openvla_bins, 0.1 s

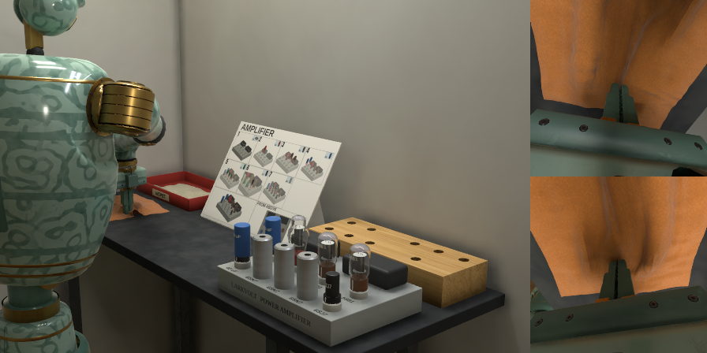R -403 97 2171, 1 97 25, 78 -16 60, 2. L -483 68 2283, 1 97 23, -78 15 -61, 2. Base. Camera 624, 0 -97 -24

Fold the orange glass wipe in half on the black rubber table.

129 125 127 128 130 128 8 128 125 127 128 128 128 8 128 128 128
